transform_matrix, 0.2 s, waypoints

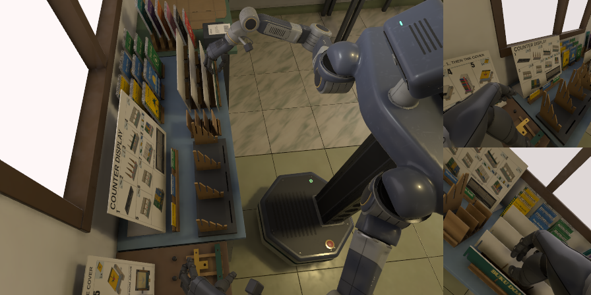R 446 -460 940, 11 2 -99, 98 15 11, 14, tips 15 32 125, 23 61 125, 6 62 126, -10 40 66, -21 39 60. L 534 299 1004, -13 -55 -83, -93 35 -9, 96, tips 15 12 123, 21 -106 124, 4 -106 125, -13 -107 122, -28 -104 102. Base. Camera 503 367 1750, -4 -49 -87, -99 11 -1
right matrix: -0.147 0.983 0.108 0.446 0.989 0.145 0.023 -0.460 0.007 0.111 -0.994 0.940; gripper: 0.014; thumb: 0.015 0.032 0.125; index: 0.023 0.061 0.125; middle: 0.006 0.062 0.126; ring: -0.010 0.040 0.066; little: -0.021 0.039 0.060
left matrix: -0.337 -0.933 -0.130 0.534 -0.758 0.350 -0.550 0.299 0.558 -0.086 -0.825 1.004; gripper: 0.096; thumb: 0.015 0.012 0.123; index: 0.021 -0.106 0.124; middle: 0.004 -0.106 0.125; ring: -0.013 -0.107 0.122; little: -0.028 -0.104 0.102
base: 0.000 0.000 0.000

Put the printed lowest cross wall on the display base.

right matrix: -0.051 0.992 0.114 0.448 0.999 0.051 0.006 -0.501 0.000 0.114 -0.993 0.908; gripper: 0.015
left matrix: -0.336 -0.933 -0.130 0.534 -0.758 0.350 -0.550 0.300 0.558 -0.086 -0.825 1.004
